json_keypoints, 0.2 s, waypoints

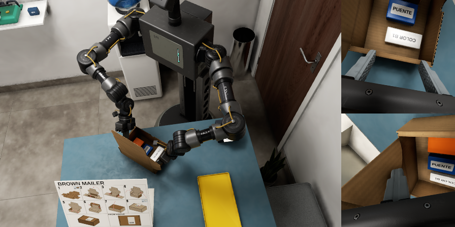R 596 67 145, 53 32 -79, -81 -7 -58, 0. L 525 257 91, 3 -44 -90, -100 -7 0, 80. Base. Camera 938 750 1489, -39 -37 -84, -61 79 -7
{"right": {"points": [532.1, 28.9, 239.7, 603.7, 68.0, 151.2, 587.4, 66.7, 139.7]}, "left": {"points": [521.0, 309.8, 198.7, 475.0, 253.8, 90.7, 574.8, 260.7, 91.0]}, "base": [0.0, 0.0, 0.000]}

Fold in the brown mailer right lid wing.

{"right": {"points": [542.6, 52.9, 241.5, 616.6, 89.0, 153.6, 600.5, 87.7, 141.8]}, "left": {"points": [521.0, 308.5, 182.8, 475.1, 254.4, 73.9, 574.8, 261.8, 74.0]}, "base": [0.1, 0.0, 0.000]}
